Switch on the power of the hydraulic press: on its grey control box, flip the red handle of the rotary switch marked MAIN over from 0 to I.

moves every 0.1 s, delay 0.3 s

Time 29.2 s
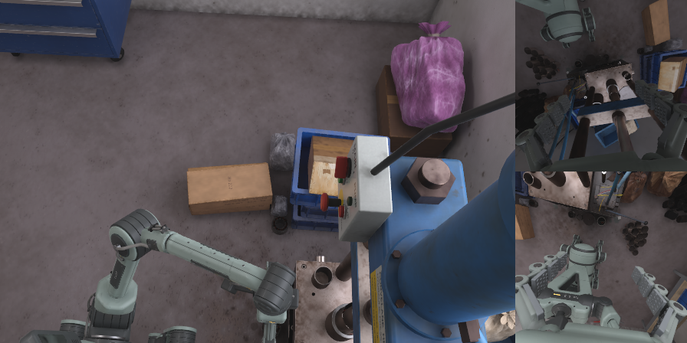C566 R504749199500600500495500400116e437721157 L511744282500600500505500600116e443723314

hold
L500499502499498499500
L500497505496494499494e501505512
L500494509493489498500e503509521
L501493513490484497492e501512526
L500490516487480496500e499515532
L499486520484476496491e498519536
L499482524481471496500e496523539
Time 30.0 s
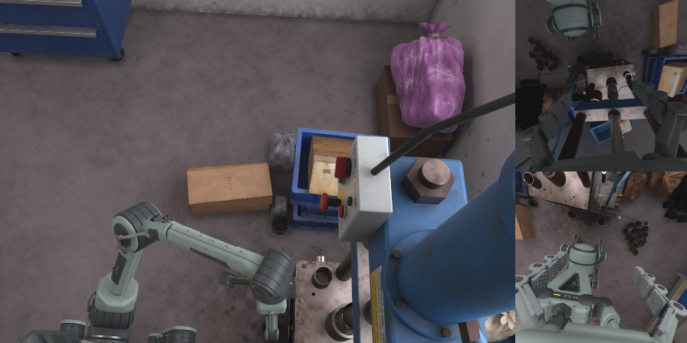C566 R504750199500600500495500400116e437721157 L511742285504599490489510599105e444727322

L499480528478467497490e492525539
L498478530476466498500e489525537
L497478531475466499489e488526534
L498478530474466500500e487526531
L499479530474467501489e491528527
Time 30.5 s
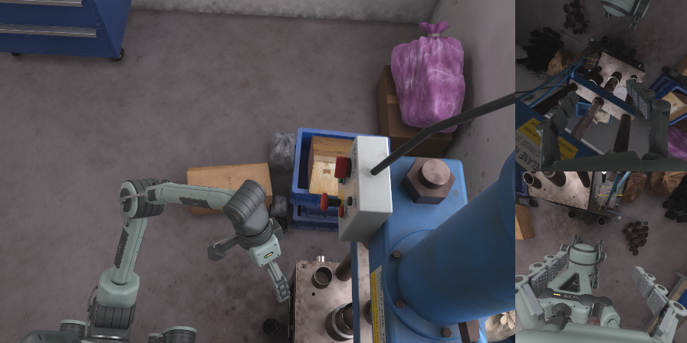C566 R504749199500600500495500400116e437721157 L511732299525589462442545567089e440739343

L499479530473467502500e497530525
L500480529472468503490e499530522
L501480529471469503500e500528518
L501481528470470503490e498526516
L502481527469471503500e496525514
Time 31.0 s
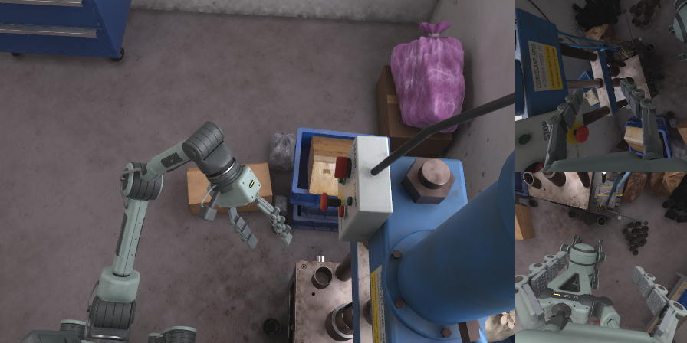C566 R504749199500600500495500400116e437721157 L510720316554565447420560491068e436755358

L502481526468472502500e496521512
L502482524468473502500e497519510
L503483523467474502500e495516508
L505484521466476502500e496516507
L506486519466478501500e498514506
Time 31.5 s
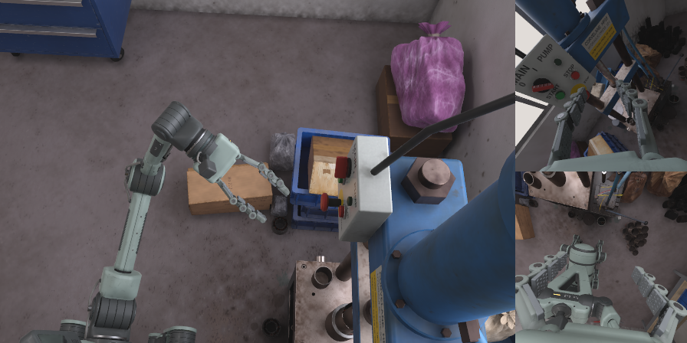C566 R504749199500600500495500400116e437721157 L510709331581537454443529423058e434768365

L508488516466479500500
L508490514466480498500
L509492511469483498500
L510495509472486498500
L510497506475488497500
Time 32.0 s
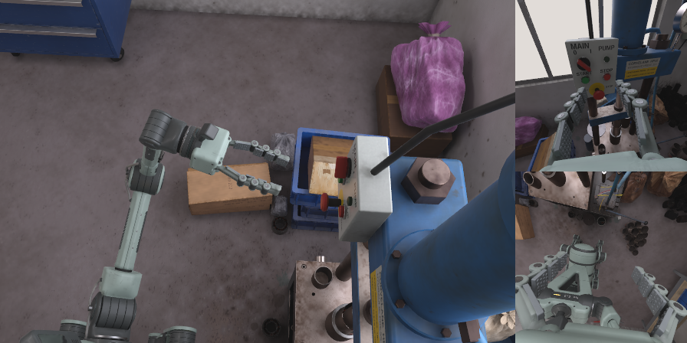C566 R504749199500600500495500400116e437721157 L513702341595516474478476406058e433774368

L509498504479491497500
L507499502485494497500
L505500501490496498500
L502500501494498499500
L501500500497499499500
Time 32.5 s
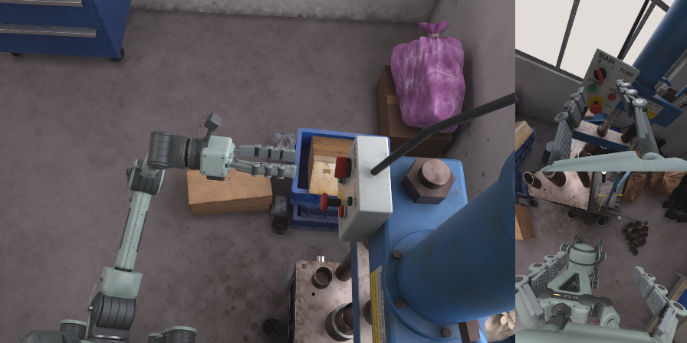C566 R504749199500600500495500400116e437721157 L519700344600501493496433425058e432778369

hold
hold
L501500500500500501488
L508501499
L517502498501500500478
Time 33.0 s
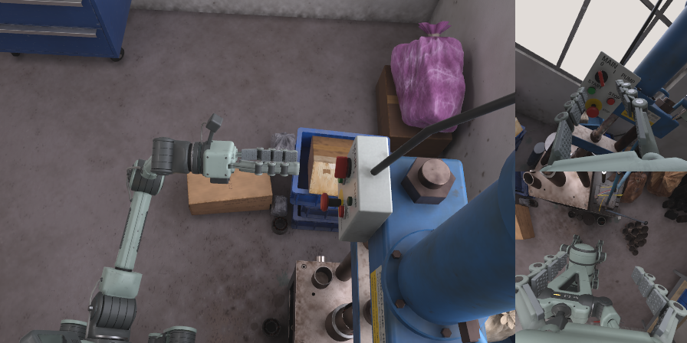C566 R504749199500600500495500400116e437721157 L520700345600499496496429430058e432778369

L525503497501501500500
L529502497500501500469e507493496
L529502496e506493496
L527501497500500500483
L523501498
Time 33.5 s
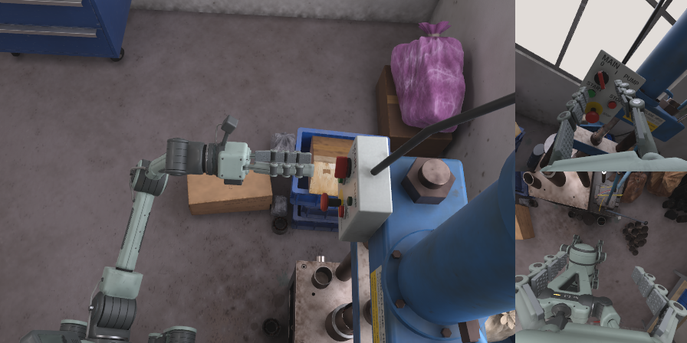C566 R504749199500600500495500400116e437721157 L530701344600501495497429429041e435776368

L518501499
L511500499
L507500500
L503499500
L501500500
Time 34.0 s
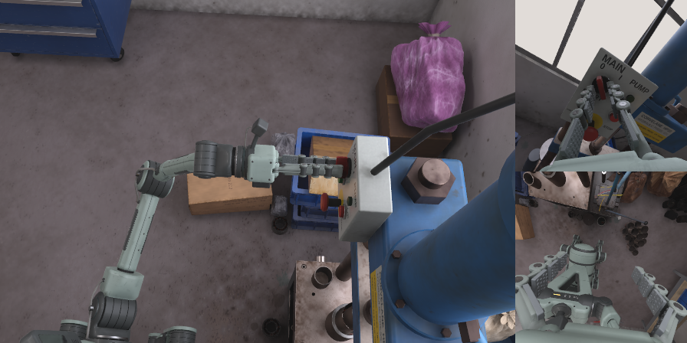C566 R504749199500600500495500400116e437721157 L541702343600501495497429429024e439773366

hold
L500500500500500500476
hold
hold
hold
hold
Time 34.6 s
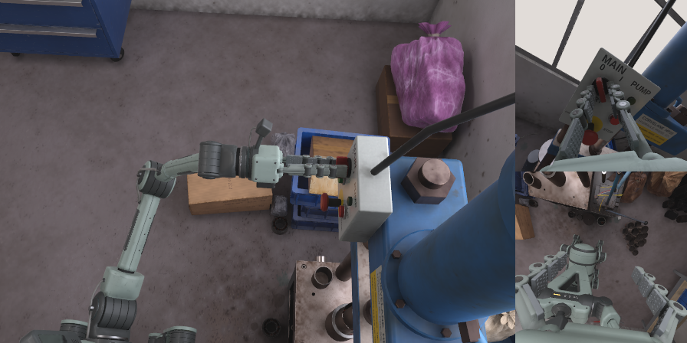C566 R504749199500600500495500400116e437721157 L542701342600501495497429429024e440773366

hold
L500500500501500500500
L500500500509501499500
L500500500518501499500
L500500500530500498500
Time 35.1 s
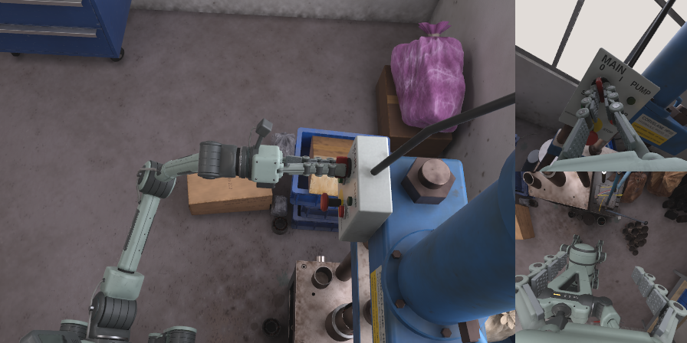C566 R504749199500600500495500400116e437721157 L542701342600501495497430429010e440773366

L500500500540500498500
L500500500545501497500e498497500
L500500500547501497500
L500500500548500497500
L500500500547501497500
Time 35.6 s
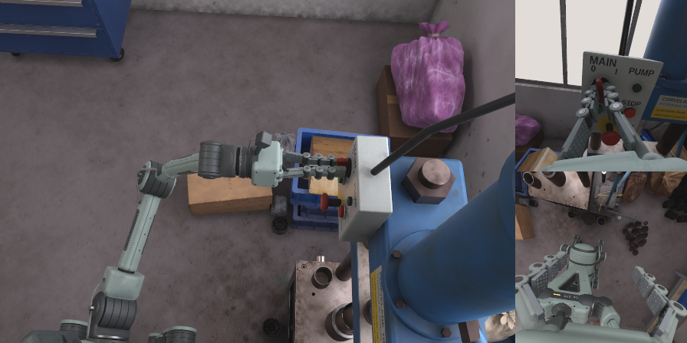C566 R504749199500600500495500400116e437721157 L542701343600501494494483402010e440773366

L500500499542501497500
L500500499536500497500
L500500499525500498500e496499501
L500500499515501499512
L499500499507501500500
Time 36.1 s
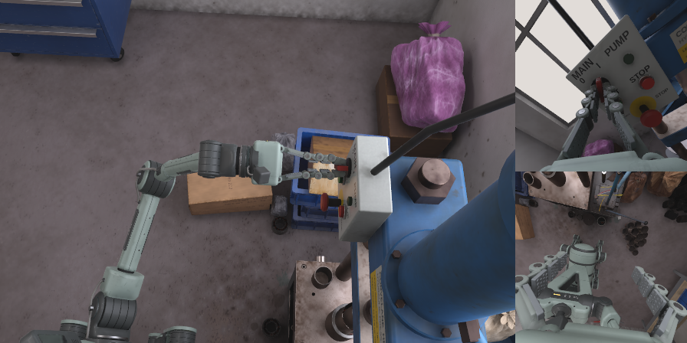C566 R504749199500600500495500400116e437721157 L542701343600501495495561421010e440773366

hold
hold
hold
hold
hold
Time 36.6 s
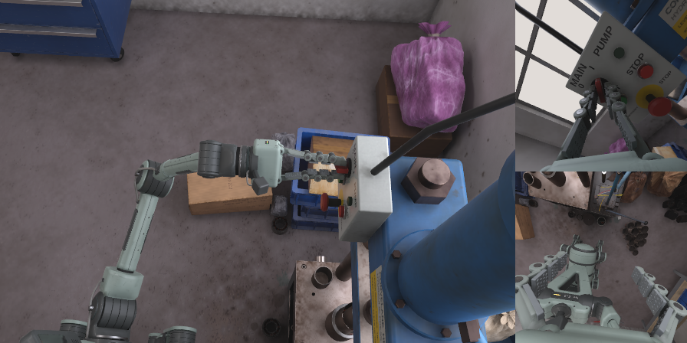C566 R504749198500600500495500400116e437721157 L542701342600501494495571430022e439772366

hold
L492500501500500500540
L483500502500500500540
L473500502500500500540
L466500502500500500540
L461499502500500500540
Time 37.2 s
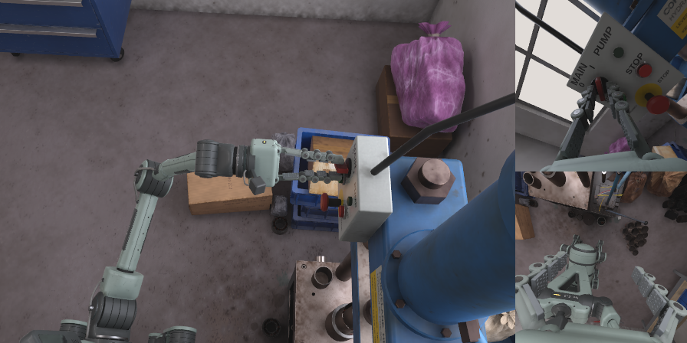C566 R504749199500600500495500400116e437721157 L538701343600501494495571430022e437773367

L461499502500500500540
L466500502500500500540
L473500502500500501540
L481500501500500501540
L488500501500500500531
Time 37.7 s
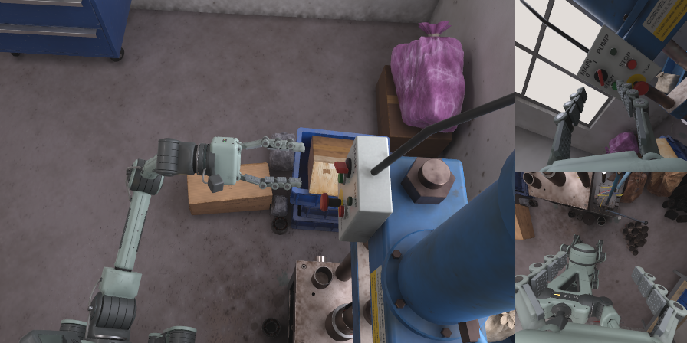C566 R504749199500600500495500400116e437721157 L518701344600500494496572430072e431779370

L494500501
hold
hold
hold
hold
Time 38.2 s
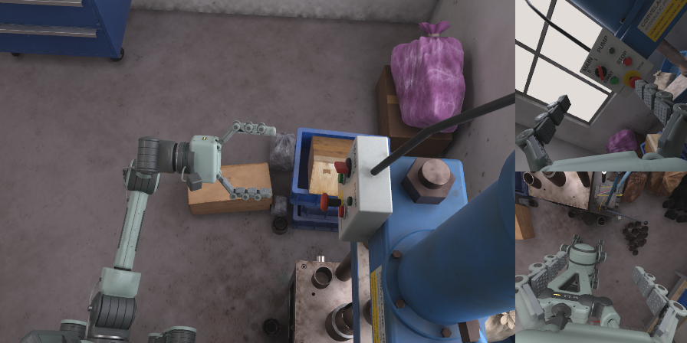C566 R504749199500600500495500400116e437721157 L512701344600500494496572430116e429780371

hold
hold
hold
hold
hold
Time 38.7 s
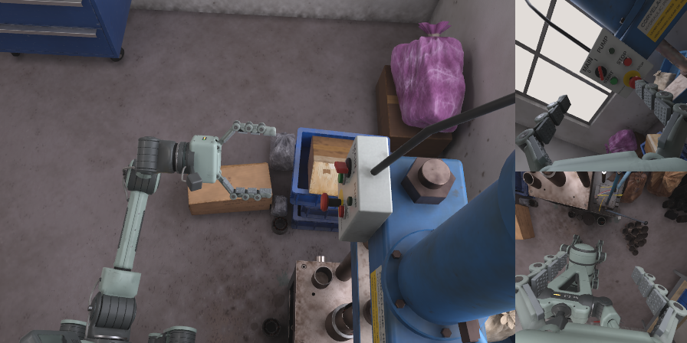C566 R504749199500600500495500400116e437721157 L512701344600501494496572430116e429780370

hold
hold
hold
hold
hold
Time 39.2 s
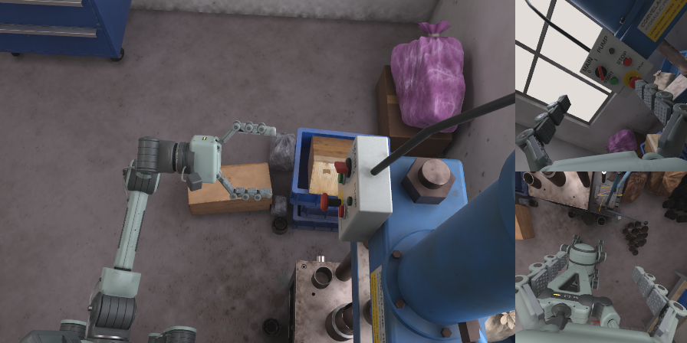C566 R504749199500600500495500400116e437721157 L512701344600501494496572430116e429780370

done
